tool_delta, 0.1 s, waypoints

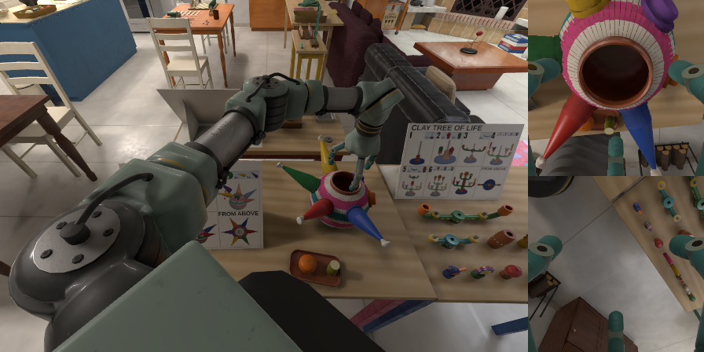R 534 257 194, 0 100 -1, 92 1 39, 110, tips 0 -63 147, 55 31 147, -54 31 147. L 266 498 484, -1 100 0, 94 1 35, 111, tips 0 62 146, 56 -32 146, -56 -32 146. Base. Head 43 47. Camera 721, 0 73 68, 100 0 0

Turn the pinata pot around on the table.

R500501500500500501501t500499500i500500500m500500500 L503499542500500500493t500500500i496503500m505503500 B500500500
